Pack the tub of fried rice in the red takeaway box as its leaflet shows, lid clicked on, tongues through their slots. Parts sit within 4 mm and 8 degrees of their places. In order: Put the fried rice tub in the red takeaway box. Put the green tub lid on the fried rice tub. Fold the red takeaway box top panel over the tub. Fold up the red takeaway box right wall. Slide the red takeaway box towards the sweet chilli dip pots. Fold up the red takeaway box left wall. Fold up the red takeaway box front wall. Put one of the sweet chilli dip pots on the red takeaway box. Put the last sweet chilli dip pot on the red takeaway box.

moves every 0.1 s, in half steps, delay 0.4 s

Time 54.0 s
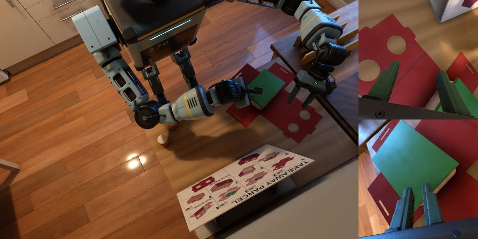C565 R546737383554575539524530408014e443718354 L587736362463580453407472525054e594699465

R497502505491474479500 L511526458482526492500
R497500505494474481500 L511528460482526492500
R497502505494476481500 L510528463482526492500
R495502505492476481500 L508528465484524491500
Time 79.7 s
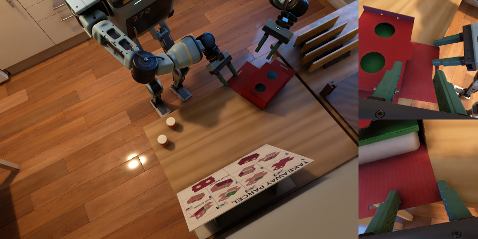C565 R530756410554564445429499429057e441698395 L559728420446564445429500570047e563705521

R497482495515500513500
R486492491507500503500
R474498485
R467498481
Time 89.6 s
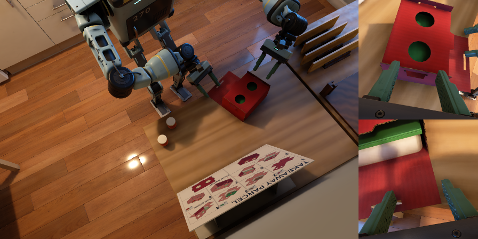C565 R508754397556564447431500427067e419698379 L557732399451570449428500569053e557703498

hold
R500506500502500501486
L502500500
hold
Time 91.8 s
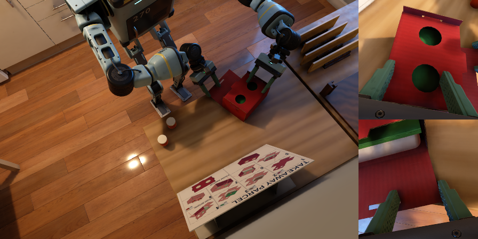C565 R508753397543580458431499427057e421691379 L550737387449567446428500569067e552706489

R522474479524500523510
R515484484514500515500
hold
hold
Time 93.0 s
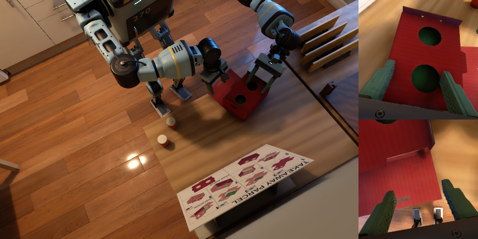C565 R511742396518597483432500427067e427684382 L550737387449566445428501569067e552706489

R541528509473500473500
R536498498479500478500
R524472488486500483500
R520458481491500490500
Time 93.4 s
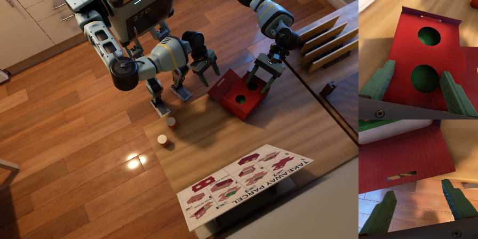C565 R508750409537586465431500427067e427688382 L550737387449566446428501569067e552706489

R522458479
R529464473
R534472468e506476501
R535482465
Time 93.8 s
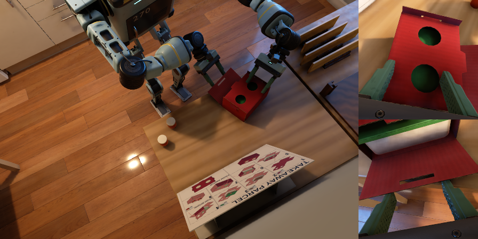C565 R515752410549573453431500427067e431691385 L550737387449566446428501569067e552706489

R537488463
R530496470
R522498479
R515500486
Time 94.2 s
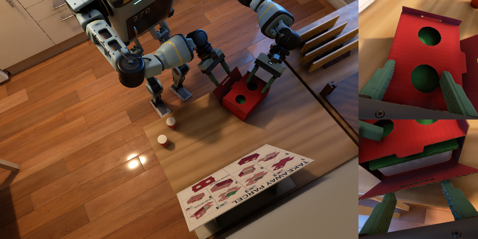C565 R521743404551571452431500427067e432687385 L550737387449566446428501569067e552706489

R512500489
R508502492
R505500495
R503500497
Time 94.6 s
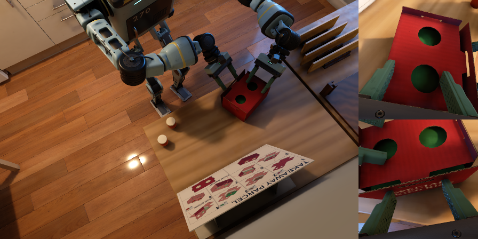C565 R527742397551571452431500427067e433686386 L550737387449566446428501569067e552706489

hold
hold
R493490506 L500490500
R480476511 L496476499
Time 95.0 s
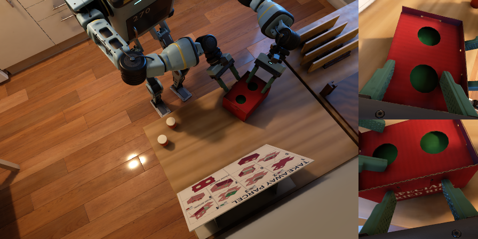C565 R529742396552571452432500427067e434686386 L550737387449566446428501569067e552706489

R455470500500496500500 L478458495500498500500
R434474480498492499494e435474458 L459454491500498500495
R421482459500488498500e410476449 L435460484500496500500
R416490446500486498500e394482449 L417472480500496500500
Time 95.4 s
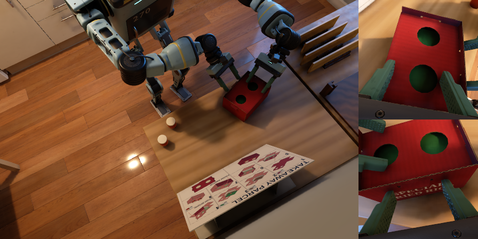C565 R528740397552571452432500427067e434686386 L550736387449567446428500569067e552706489

R412494440500484498500e385488455 L409486480500496500500
R414492440500484498500e379488464 L409486478500494502500
R414492440498486499500e375490474 L409490478500494502500
R414492440498486499497e378490485 L406494477498496500496
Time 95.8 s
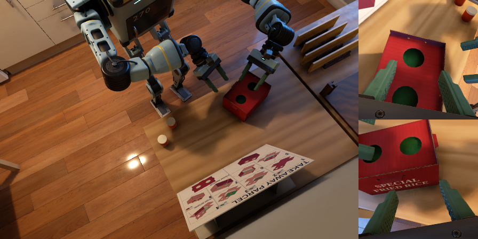C565 R513735391556570455437500423061e421681378 L539727384450567444426500567062e553703490

R412494440500484498500e376490496 L406502477498496500500
R414492440500484498500e378490506 L406506477500494502500
R414492440500486498500e382490515 L409510478500494502500
R414492440500486498500e390490523 L411514478500496500500
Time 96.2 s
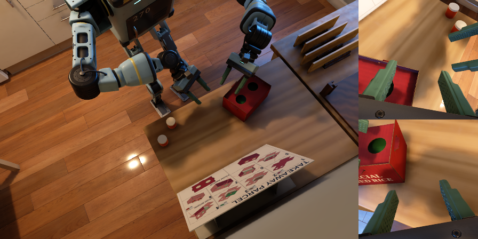C565 R497733379561568460445500417061e394678370 L521725380452566443424500565062e551705487

R414492440500486498500e392488529 L411520478498496500500
R414492440498486499500e407490534 L413526479498494500500
R417492443498486499500e416488536 L415530481500494500500
R421490444497486497500 L421528479500496500500
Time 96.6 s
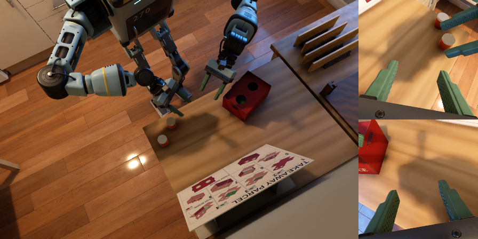C565 R476731364567567468456501410058e368676371 L498726374453565440421500561058e546706481

R424496448500486498500 L428542484500496502500
R429492449498488499500 L437534484498496500500
R439496459498490500500 L450532487500496500500
R454498470500492500500 L463522490
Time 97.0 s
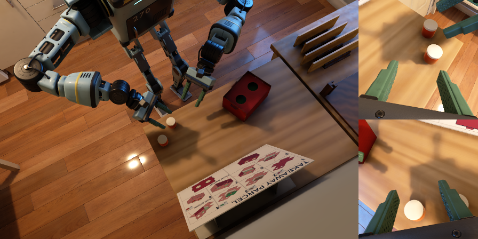C565 R458729352571565474466500406058e346673378 L479732370456565438419500559058e538709473

R474498484500494500500 L478514495
hold
R500500500
hold
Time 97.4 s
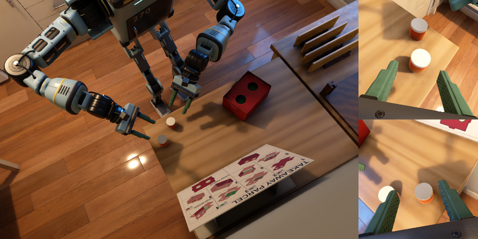C565 R443728342574564480474500403058e335675385 L466739367457564437417500556058e529713468

L500500500
L496508493
L490520482
L483530473
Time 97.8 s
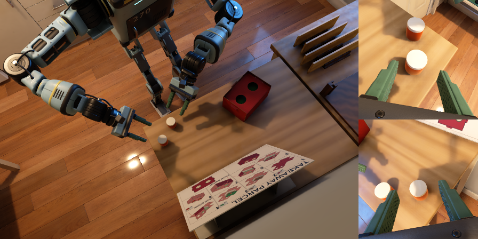C565 R441728340574564481476500403058e333676386 L464740366457564437417500556058e527714467

L478536466
L476536467500498500500
L479530472
L488520482
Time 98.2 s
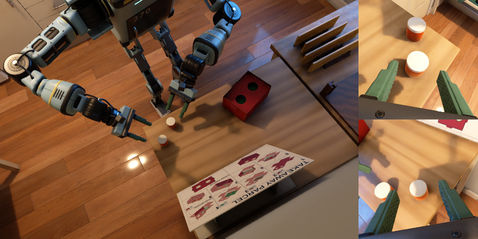C565 R441728340574564481476500403058e333676386 L463743364457564437418500557058e525715466

hold
hold
L502498500500500500476
L500500500
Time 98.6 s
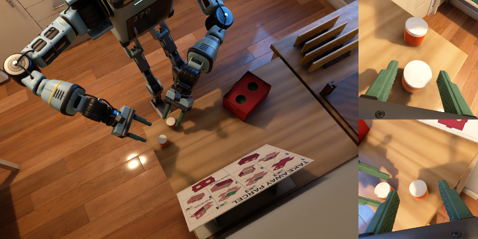C565 R441728340574564481476500403058e333676386 L458750357457564437417500556058e517716462

hold
hold
hold
hold
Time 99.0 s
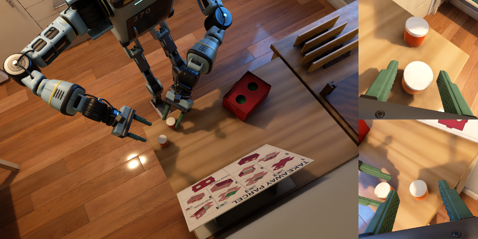C565 R441728340574564481476500403058e333676386 L458750357457564436417500556051e516716461

L500482500500500500493
L502462500500500500504
L507438504
L517422510500498500500
L542420523500494500500
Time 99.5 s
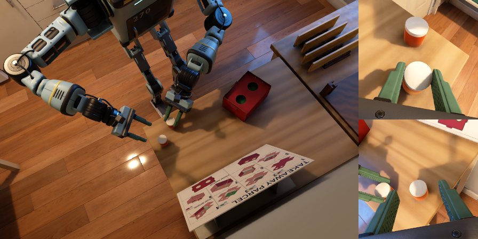C565 R441728340574564481476500403058e333676386 L458751357457564436417500556038e516716461

L566432536500490500500
L578444544500490500500
L583450547500488500500
L585458548500488500500e568482552
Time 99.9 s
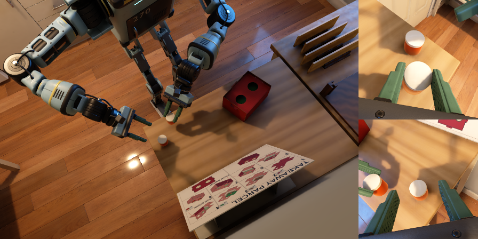C565 R441728340574564481476500403058e333676386 L459741357458564436417500556038e520711461

L587464550500488500500
L590468551500488500500
L592476553500488500500
L592480551500490500500
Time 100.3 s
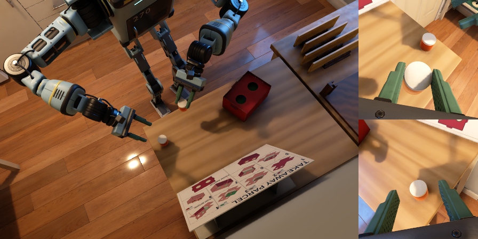C565 R441728340574564481476500403058e333676386 L476725366463564433412500548038e534707469

L592486553500488500500
L592492553500488500500
L592496553500488500500
L594498552500488500500e534488576
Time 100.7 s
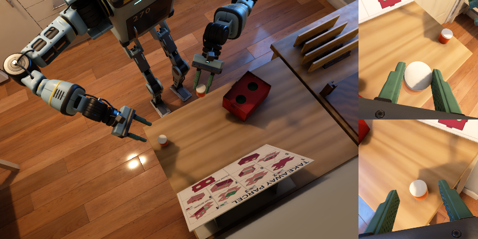C565 R441728340574564481476500403058e333676386 L496718378470564429408500540038e548705482

Re499506502 L594504552502488500500
L594510552502488500500
L590514553500488500500
L587514550500490500500
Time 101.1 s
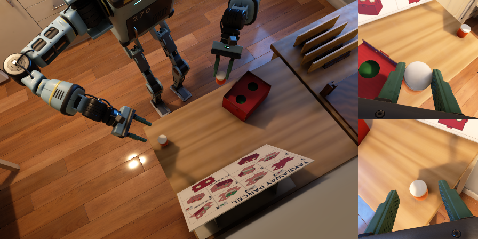C565 R441728340574564481476500403058e333676386 L516716389476564427405500531038e557704498

L581518547500490500500
L561514535500492500500
L540510524500494500500
L519506510
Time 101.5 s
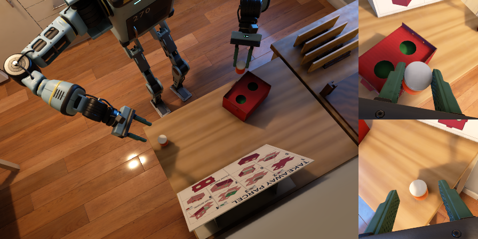C565 R441728340574564481476500403058e333677386 L536717401483564425403500522038e562702515

hold
hold
hold
L500498500
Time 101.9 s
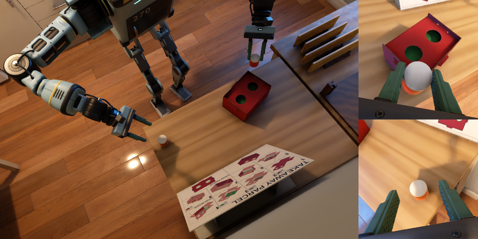C565 R441728340574564481476500403058e333677386 L550720409487564424401500516038e564702526

L499504486
L496516464
L493522442
L489518427
L490514429
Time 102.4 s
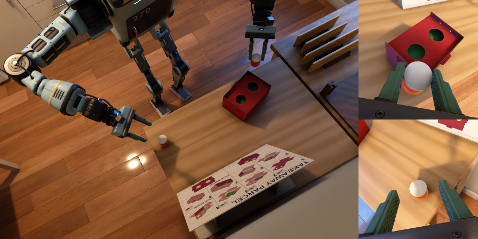C565 R441728340574564481476500403058e333677386 L551721409488564424401500516038e564702526

L492516440
L494518458
L497520476
L500518490
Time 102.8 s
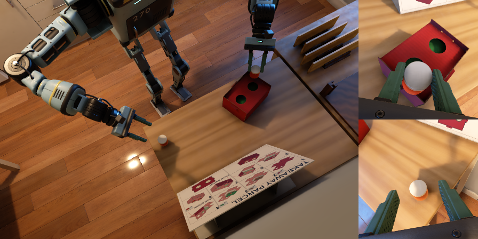C565 R441728340574564481476500403058e333677386 L549724398487564424401500516038e562705515

L500516498
L500514500
L500516500e501500504
L500520500
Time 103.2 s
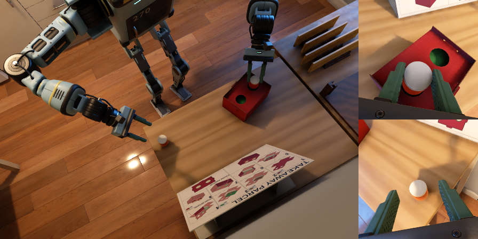C565 R441728340574564481476500403058e333677386 L548729388488564424401500516038e559707506

L502522500
L500524500
L500518500
L500512500
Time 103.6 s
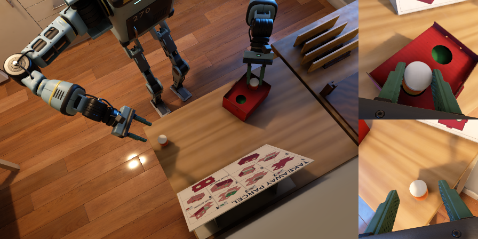C565 R441728340574564481476500403058e333677386 L548732387488564424401500516038e558708506

hold
hold
hold
hold
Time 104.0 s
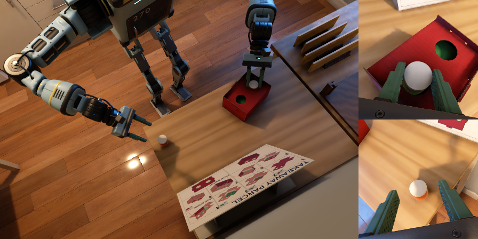C565 R441728340574564481476500403058e333677386 L548737387488564424401500516038e558710506

hold
L498500500
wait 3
L500500500500500500516
hold
hold
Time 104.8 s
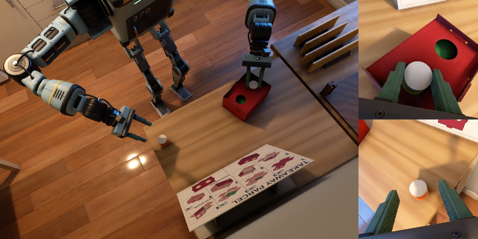C565 R441728340574564481476500403058e333677386 L548737387488564424401500516038e558710506

hold
R500504500 L501492506
R500508500 L503476514
R500514500 L508464533
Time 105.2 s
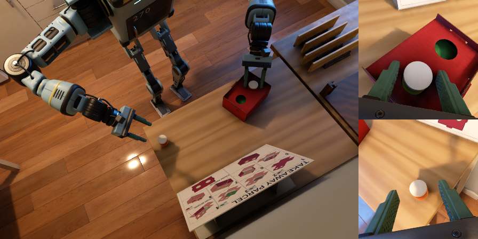C565 R441728340574564481476500403058e333677386 L548737387488564424401500516054e558710506

R500518500 L510462559
R500522500 L515472583
R500522500 L521484598500500500500
R500522500 L522492604
R500524500 L520494606
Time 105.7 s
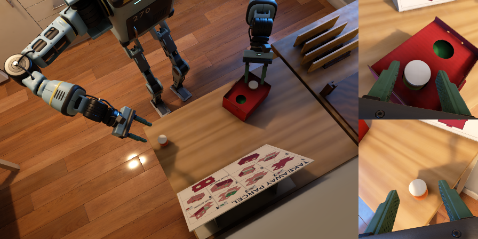C565 R441729340574564481476500403058e333677386 L548734390488564424401500516054e559708509

R498524500 L520494604
R498522500 L521494598
R500520500 L517496582
R502516500 L512498559
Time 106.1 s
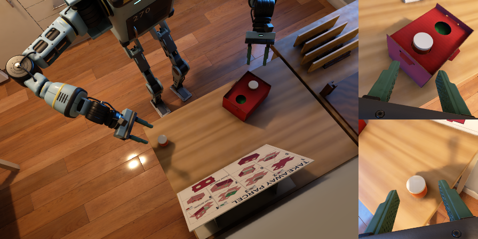C565 R441734340575564482476500403058e334678385 L553728411488564424401500516054e563704530

R500510500 L508498533
L503500514
hold
hold
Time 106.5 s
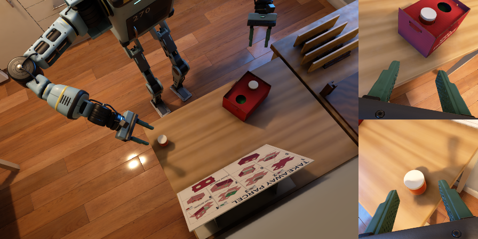C565 R441739340575564482476500403058e335679385 L557727433488564424401500515054e562697551

hold
hold
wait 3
R515508503
R532518505
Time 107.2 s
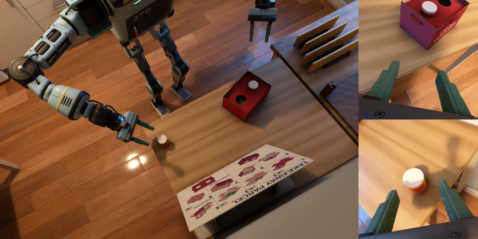C565 R441740340575564482476500403058e335679384 L558727437488564424401500516054e561695556

R543526500
R544532496
R538532495e546498475
R529526493
R517512494
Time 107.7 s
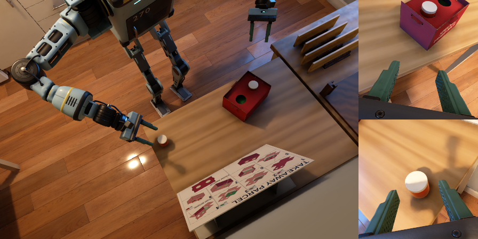C565 R446743341575564482476500403058e338679383 L558727437488564424401500516054e561695556

hold
hold
R500500500500500500476
R500500500
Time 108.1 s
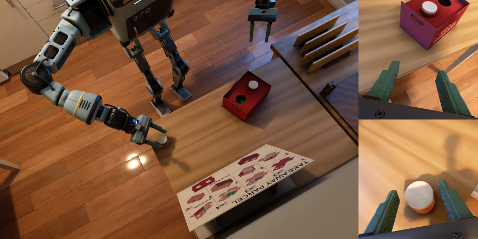C565 R453749340575564482476500403058e347679377 L558727437488564424401500516054e561695556

hold
R500500500500500500491
hold
hold
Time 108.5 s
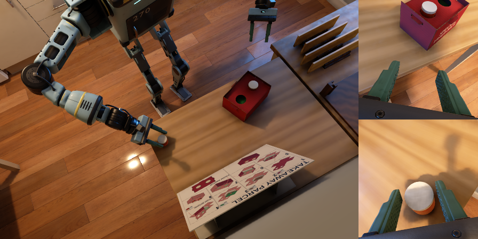C565 R453749340574564482476500403043e348679377 L558727437488564424401500516054e561695556

R500482500500500500504
R500462502
R507438504
R521428512
R550442529
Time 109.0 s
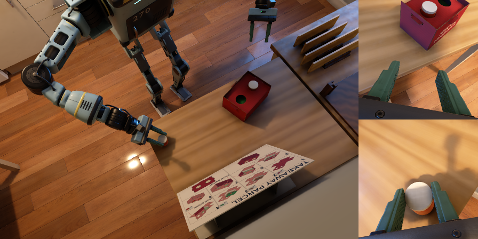C565 R453749340574564481476500403037e348679377 L558727437488564424401500516054e561695556

R579466547500498500500e550478478
R591478555e566482474 Le502494500
R591482557e568492476
R591478555e573498479 L500496500500500498500
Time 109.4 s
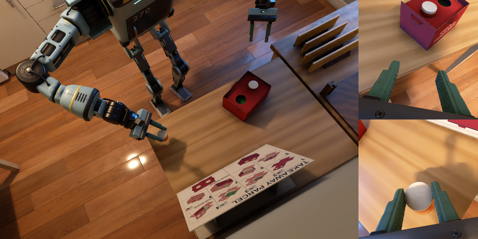C565 R457736341574564481475500403038e346676378 L558727437488564424401500516054e561695556

R591484555e580502481
R593478554e581500485
R591486557e584504489
R589482555e587500494
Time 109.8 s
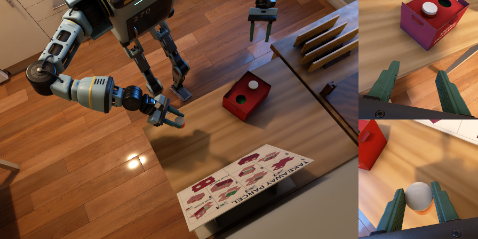C565 R476731353574564482476500403038e359672373 L558727437488564424401500515054e561694556

R588478553e588494500
R586482552e592498505
R579484547e582496510
R560488537
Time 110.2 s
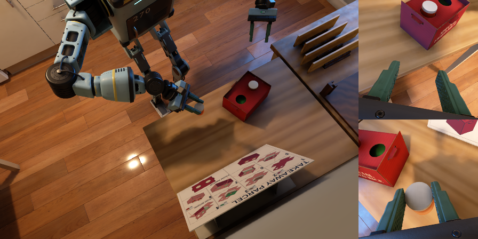C565 R496727366574564481476500403038e377673370 L558727437488564424401500516054e561694556

R540488524 L500500500
R519496510
R505498503
hold
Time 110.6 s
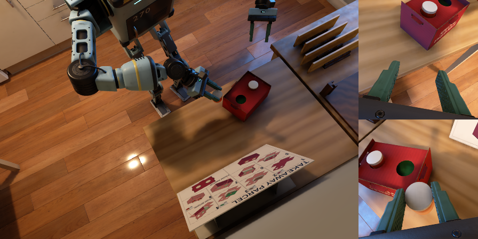C565 R512724376574564481476500403038e397672370 L558727437488564424401500516054e561694556

hold
R520500497
R544502496
R562508494
R566510491e562504520
